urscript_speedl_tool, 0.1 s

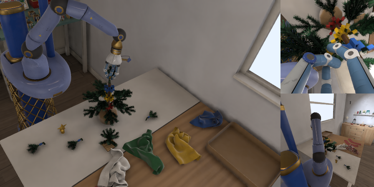R -58 928 1104, -13 96 -26, -18 -28 -94, 10, tips 0 20 120, 9 2 147, -10 2 147. Base. Camera 1211, 9 68 72, 99 -13 0

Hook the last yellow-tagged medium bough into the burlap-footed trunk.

speedl(in_tool([0.066, -0.012, 0.093, -0.14, 0.05, 0.34]), a=5)
rq_move(237)
set_thumb([0.000, 0.000, 0.000])
set_index([0.000, 0.000, 0.000])
set_middle([0.000, 0.000, 0.000])
set_base([0.000, 0.000, 0.00])
